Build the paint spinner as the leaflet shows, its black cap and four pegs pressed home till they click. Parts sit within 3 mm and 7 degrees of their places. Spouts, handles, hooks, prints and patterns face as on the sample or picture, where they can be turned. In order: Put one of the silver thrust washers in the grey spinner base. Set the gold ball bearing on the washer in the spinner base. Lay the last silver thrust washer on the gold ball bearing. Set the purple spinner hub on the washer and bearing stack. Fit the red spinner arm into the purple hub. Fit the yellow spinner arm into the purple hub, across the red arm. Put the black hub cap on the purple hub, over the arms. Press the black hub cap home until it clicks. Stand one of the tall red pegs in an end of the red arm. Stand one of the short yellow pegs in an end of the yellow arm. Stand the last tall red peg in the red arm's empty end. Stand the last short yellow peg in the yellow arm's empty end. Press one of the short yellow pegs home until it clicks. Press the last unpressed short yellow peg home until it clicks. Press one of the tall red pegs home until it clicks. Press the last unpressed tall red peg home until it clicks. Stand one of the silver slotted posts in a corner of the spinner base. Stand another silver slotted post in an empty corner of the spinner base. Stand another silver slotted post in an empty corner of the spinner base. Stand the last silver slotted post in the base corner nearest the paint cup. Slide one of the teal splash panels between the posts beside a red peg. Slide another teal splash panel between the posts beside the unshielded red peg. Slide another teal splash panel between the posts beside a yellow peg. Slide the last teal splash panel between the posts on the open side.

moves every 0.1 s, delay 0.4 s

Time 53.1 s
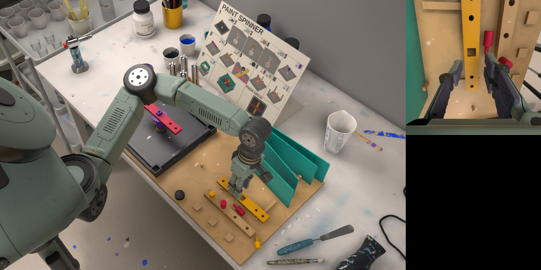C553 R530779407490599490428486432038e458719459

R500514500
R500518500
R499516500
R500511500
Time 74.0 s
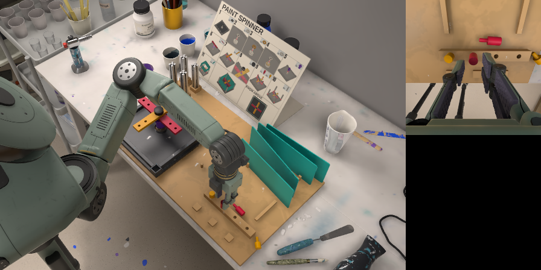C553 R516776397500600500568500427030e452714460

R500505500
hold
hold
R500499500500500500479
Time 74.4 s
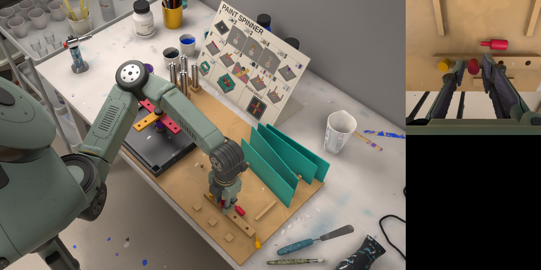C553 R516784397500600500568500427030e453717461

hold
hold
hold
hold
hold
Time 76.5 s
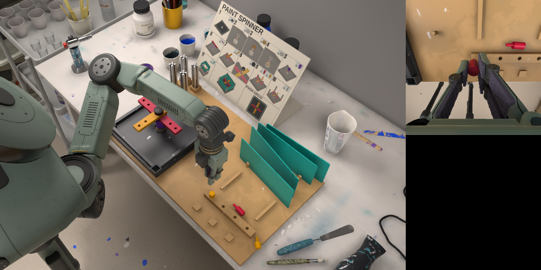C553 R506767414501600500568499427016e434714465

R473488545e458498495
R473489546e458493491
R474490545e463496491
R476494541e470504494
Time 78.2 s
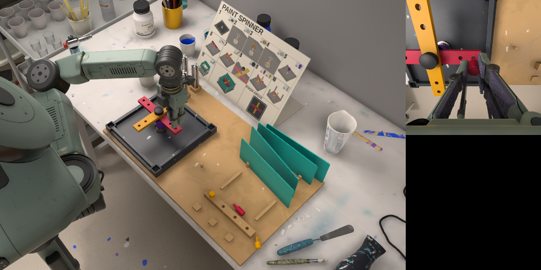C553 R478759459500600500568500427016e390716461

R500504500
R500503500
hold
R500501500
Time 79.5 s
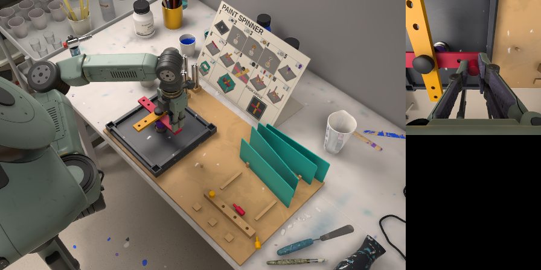C553 R478763459500600500568500427016e390718462

hold
R500500500
R500499500
R500494500
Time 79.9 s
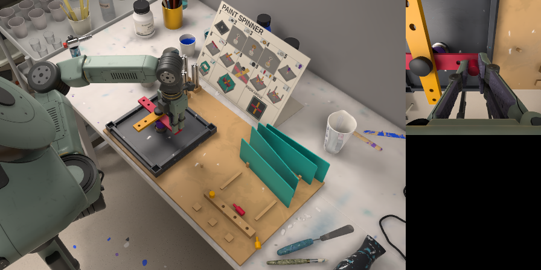C553 R478765459500600500568500427016e389718462

R500488500
R501482498
R503480495
R509484484
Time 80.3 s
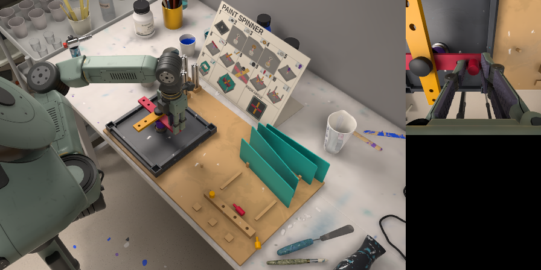C553 R478765459501600500568500427026e389719462

R515493472500500501504
R521502461
R524507456
R526511452
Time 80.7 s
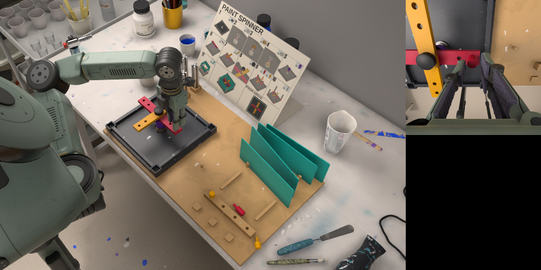C553 R479758458501600500568499427026e390715461

R526512453e540501507
R526514452e546510510
R525515454e545506506
R525516454e549508503
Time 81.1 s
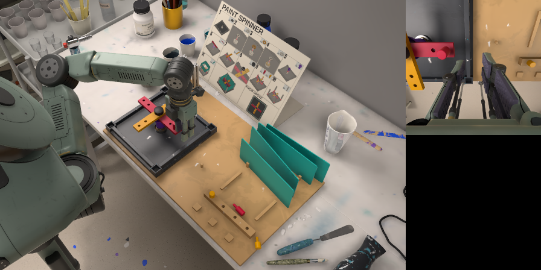C553 R487758443500600500568500427030e400710462

R525518455e551513502
R522520461e545512499
R517521468
R510518481
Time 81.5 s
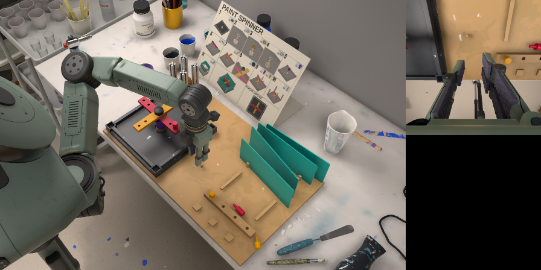C553 R498763424500600500568500427030e418711465

R504515491
R501509499
R500503500
hold
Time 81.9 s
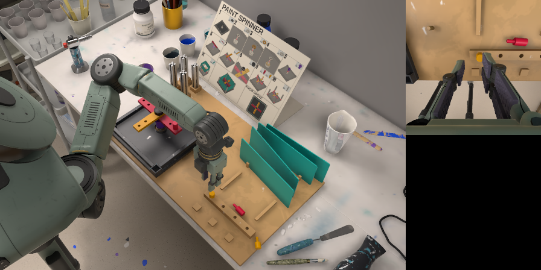C553 R507771408500600500568501427030e437714464

hold
R500504500
R500508500
R500515500
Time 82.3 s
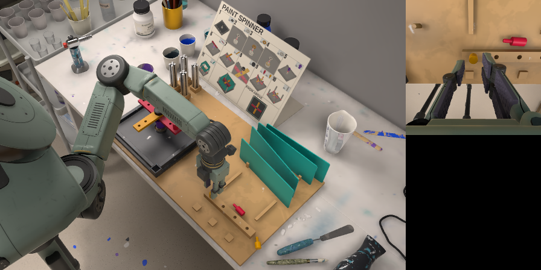C553 R508775406500600500568500427030e439715464

R500519501
R500517500
R500512500
R500507500
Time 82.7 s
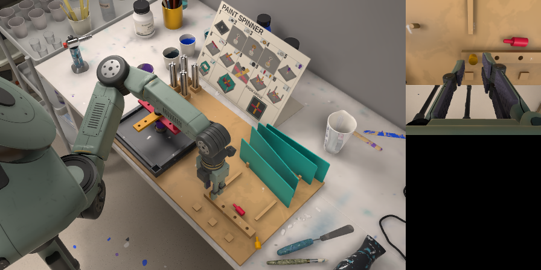C553 R508777406500600500568500427030e439716464

hold
R500501500
R500500500500500500479
hold
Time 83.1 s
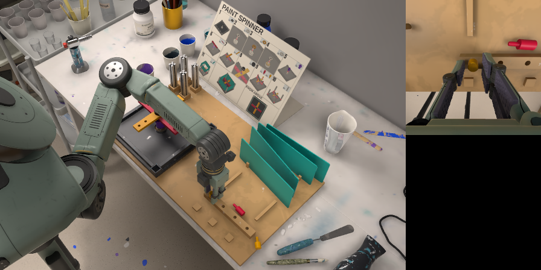C553 R508784406500600500568500427030e440718465

hold
hold
hold
hold
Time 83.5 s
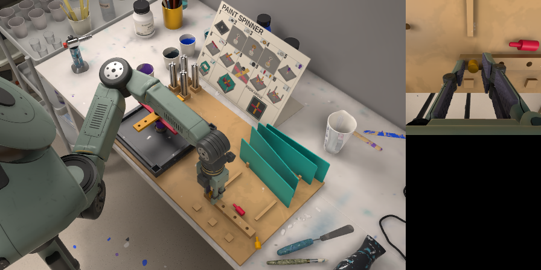C553 R508784406500600500568500427028e440719465

hold
hold
R500499500
R500494500
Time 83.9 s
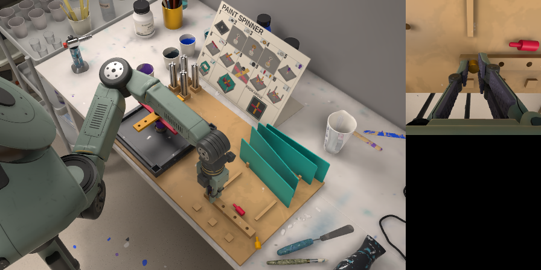C553 R508784406500600500568500427016e440719465

R499487500
R499480503
R497476508
R494475521
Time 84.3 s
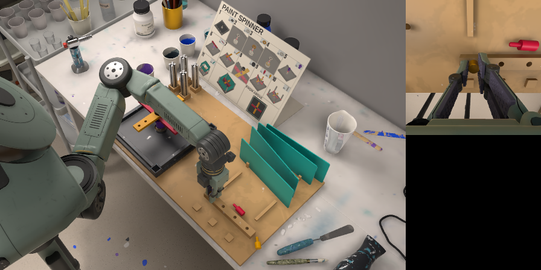C553 R508784406500600500568500427016e440719465

R489477534
R485480544e461505508
R484482549500500500500
R483483551
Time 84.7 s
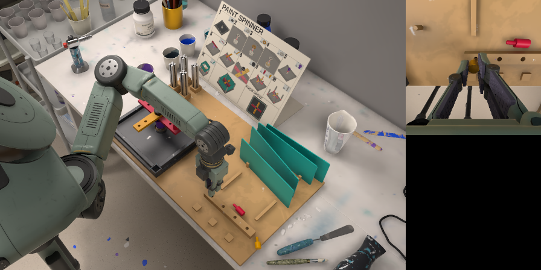C553 R507775408500600500568500427016e438716465

R483484551
R483484552
R483485553
R483486552
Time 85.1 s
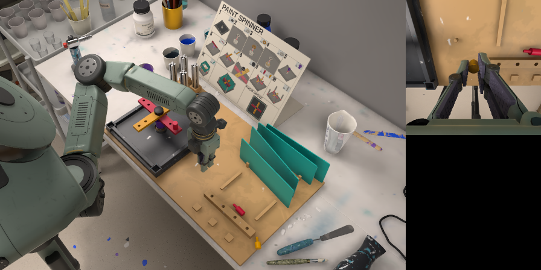C553 R501767426501600499568499427016e423717467

R484487551e475491493
R484487551e478488492
R483487551
R483489552
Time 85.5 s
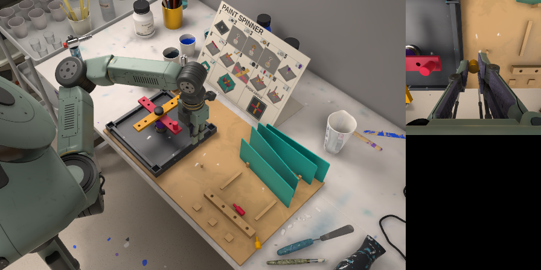C553 R493761448501600499568499427016e408719467

R483491553
R485495547
R487500539
R492505525
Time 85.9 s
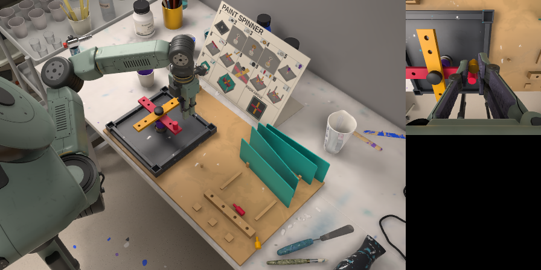C553 R486755469500600499568499427016e399716465

R497509512
R500507503
hold
hold
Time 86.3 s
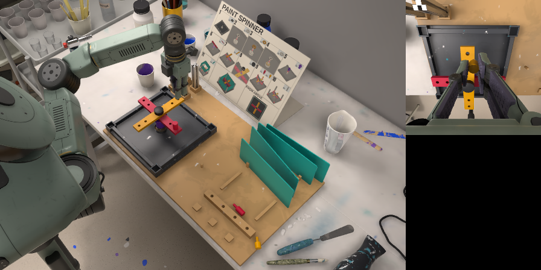C553 R480754487500600499568499427016e396718464

R500502501
R501504501e499495498
R501506501e497492496
R500504500e497491496
R499505500e497496498
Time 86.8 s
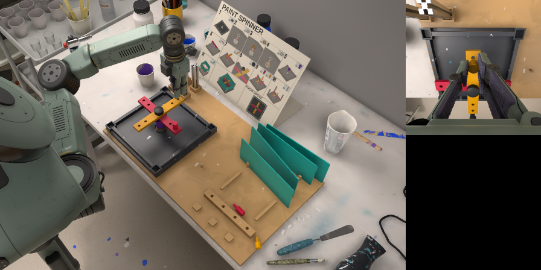C553 R480756489500600500568500427016e396719464

R500505500
R500505500
R500503500
hold
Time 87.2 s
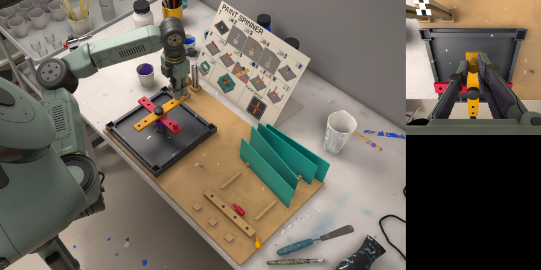C553 R480758489500600500568500427016e395717463

R500501500
hold
hold
R500502500
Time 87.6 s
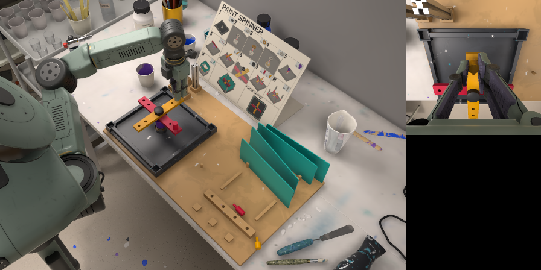C553 R480759489500600500568500427016e395717463

R500504500
R500505500
R500505500
R500504500
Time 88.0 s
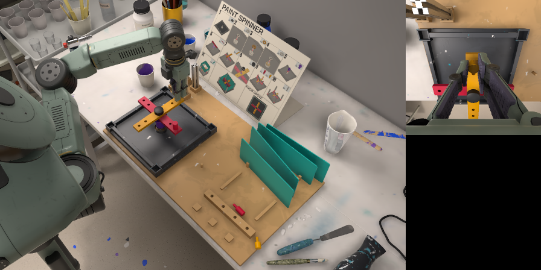C553 R480760489500600500568500427016e395717463

R500502500500500500510
R500501500
hold
hold
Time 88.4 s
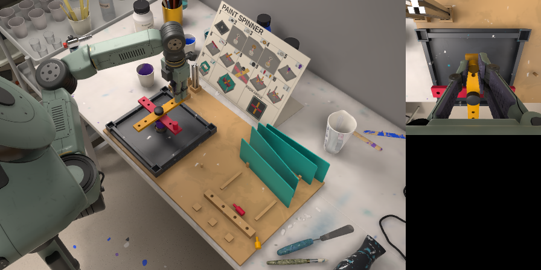C553 R480762489500600500568500427016e395718464

R500499500
R500493500
R501488499
R503485494
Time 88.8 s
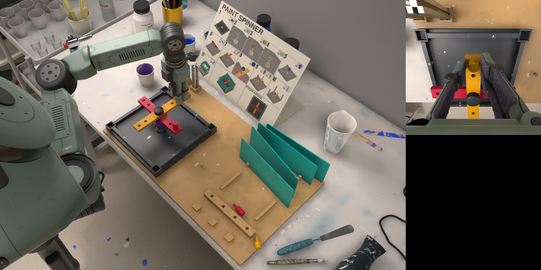C553 R480762489500600500568500427026e394718464

R507486486
R514492473500499500500
R520499461500499500531
R525504453500499500500
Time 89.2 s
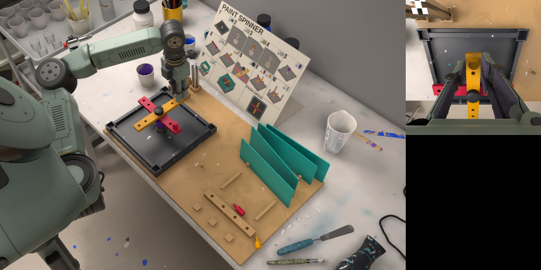C553 R480759489500600500568500427026e395717463

R527506450500499500500
R526508449
R526510449500499500500
R526510450499498500500
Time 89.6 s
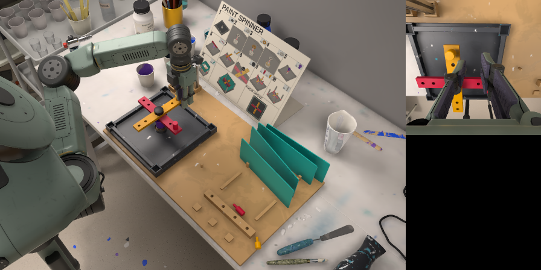C553 R486757476500600500569500428029e398714463

R527511449e533505505
R526511451499499499500e537514507
R526512450500499499500e539510504
R526511449
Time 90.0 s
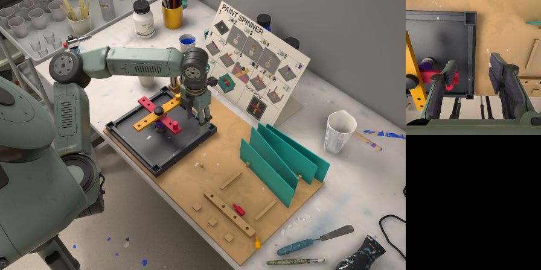C553 R498760455500600501570501429057e407710464

R526512449500499500500
R526513451499499500500e546506495
R526514451499499500500e549515495
R526515452499499500500e548512491
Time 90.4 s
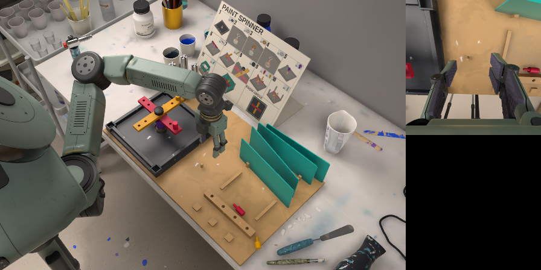C553 R509765435500600501572500430057e422713466

R525516451500499499500e546505486
R522517457500499499500
R518518464
R512517478499499500500
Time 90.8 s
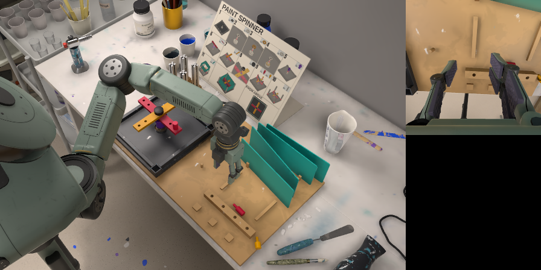C553 R520770415500600500573500431057e441714463

R506514490
R501508499
R500503500500500499500
hold
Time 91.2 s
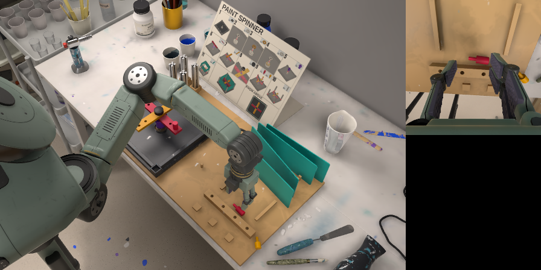C553 R528778398500600500573500432057e459716457

hold
R500504500
R500509500
R500515500
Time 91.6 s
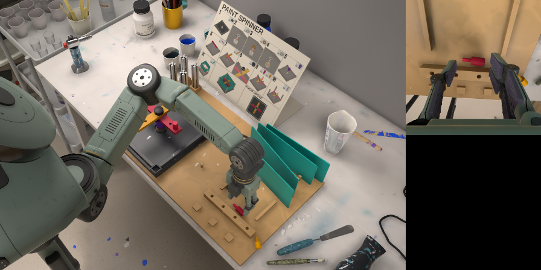C553 R529780397500600500574500433057e461717456

R500518500
R500516500500501500500
R500512500
R500506500
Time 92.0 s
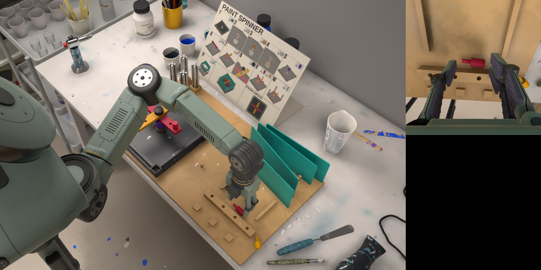C553 R529783397500600500574500433057e461718457

R500504500
hold
hold
R500499500500500500480
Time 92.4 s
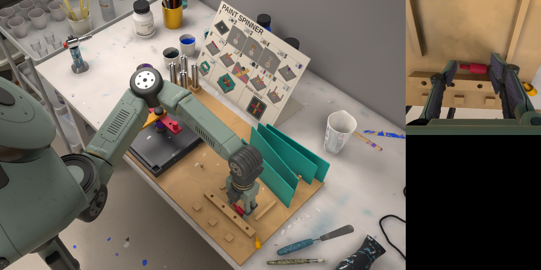C553 R529789397500600500573500432057e462721457

hold
hold
hold
hold
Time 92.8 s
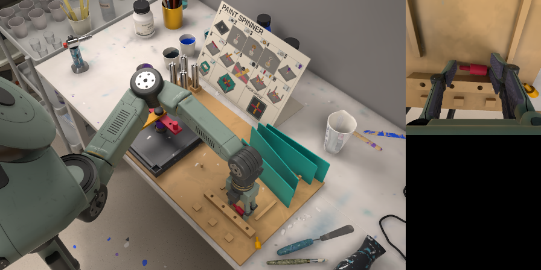C553 R529789396500600500573500432057e462721457

hold
hold
R500496500
R501492501
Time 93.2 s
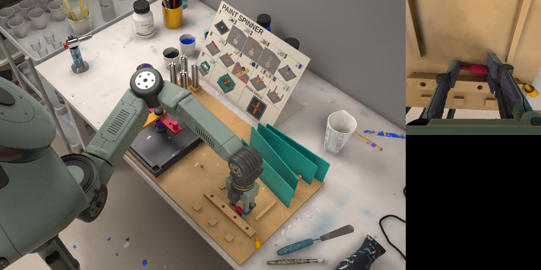C553 R529789396500600500573500432045e462721457

R503491503500499500500
R506492506500497500500
R510498509500496500500
R512503510500496500500
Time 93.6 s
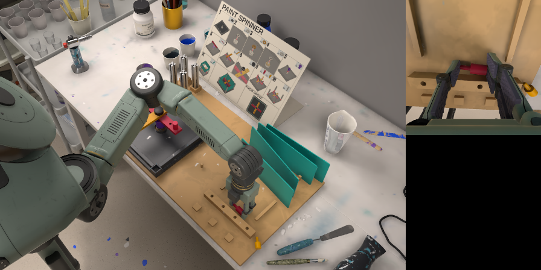C553 R529788396500600500573500432045e462721457

R509508507
R504508503
R500506501
R500503500
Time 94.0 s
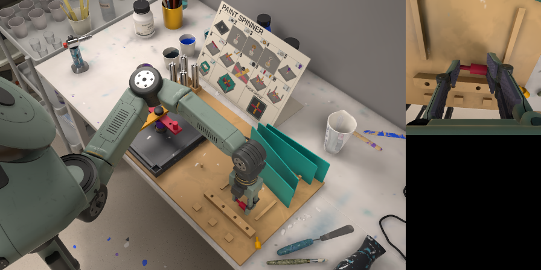C553 R532786399500600500576500435045e462720457

R500502500
hold
hold
R500500500500500500510
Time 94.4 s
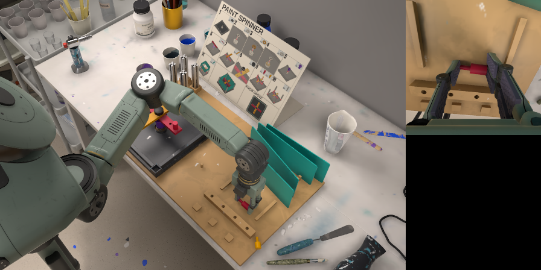C553 R534789401500600500577500436045e463721457

R500500500500500500508
hold
hold
R500499500
R500494500
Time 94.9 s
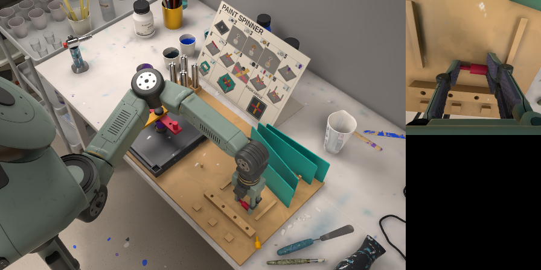C553 R534789401500600500577500436045e463722457

R500488500500501500500
R500482500500507500500
R500481499500514500500
R501484498500522500500
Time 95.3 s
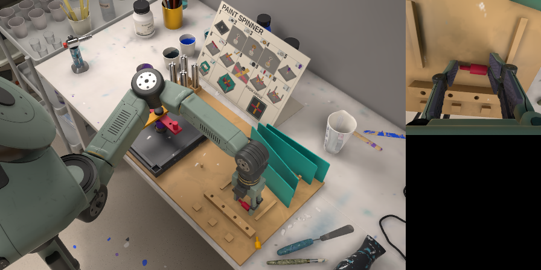C553 R534789401500600500577500436053e463721457

R502487497500528500475e503505500
R502490497500532500500
R502492497500533500500
R501493497500534500500
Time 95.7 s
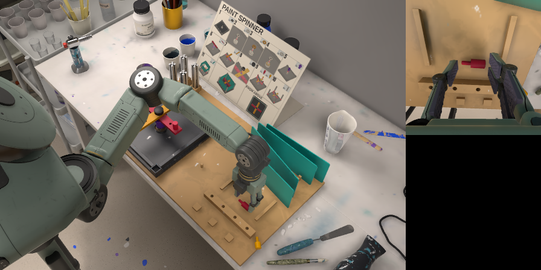C553 R534783401501600500570500429053e462719456

R501495497500533500500
R501496497500533500500
R502496497500533500500
R502496497500533500500
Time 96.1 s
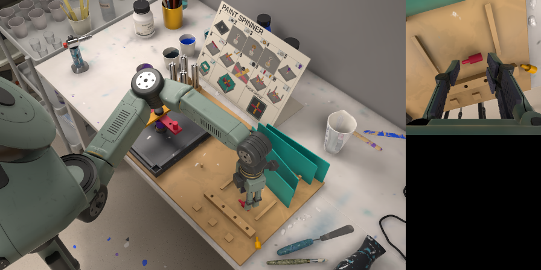C553 R535778399501600500534499406043e464721456

R501497497500533500500
R501499497500533500500
R502501497500533500500
R502504498500529500500
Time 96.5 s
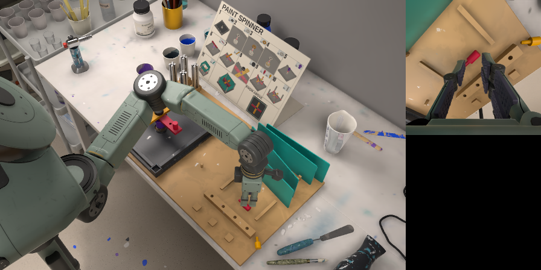C553 R535776398501600499488499401028e465723456

R501507498500523500500
R500510499500514500500
R500512499500507500500
R500509500
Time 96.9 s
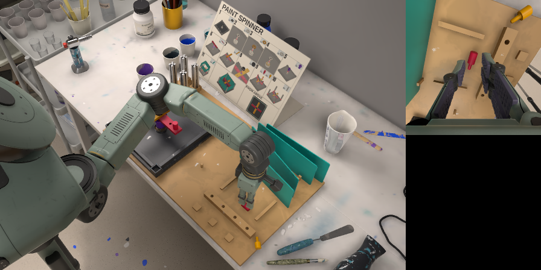C553 R536775397500600499444499417028e467726456

hold
hold
hold
R500503500
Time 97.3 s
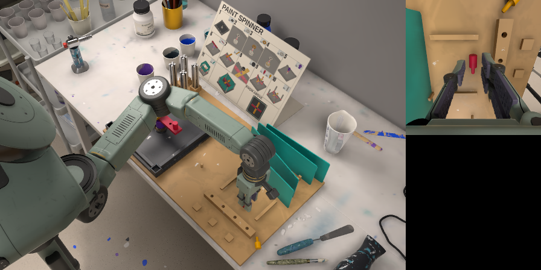C553 R536779397500600499426499432028e468729456

R500508500
R500515500501500500500
R500519500e502513501
R500517500e502513501
R500512500e500507501
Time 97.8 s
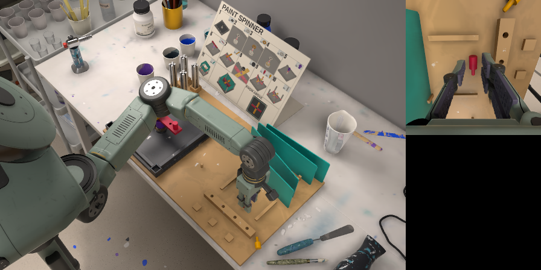C553 R536780397500600499426499433028e468730456

R500507501
R500504500500500500481
hold
R500500500
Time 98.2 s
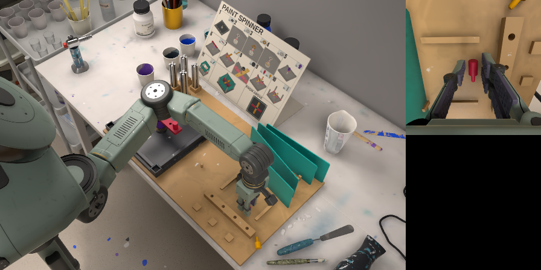C553 R536787397500600500426500433028e469734456

hold
hold
hold
R500499500
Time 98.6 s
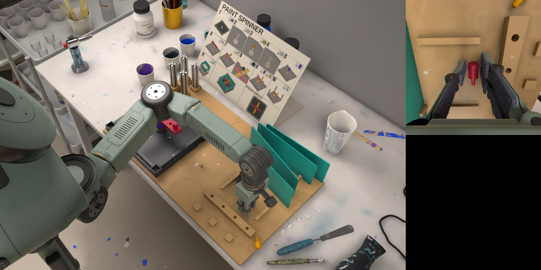C553 R536789397500600500426500433021e469734456

R500494500
R499486501500499500500
R494475505499495499500
R488467512498490498500
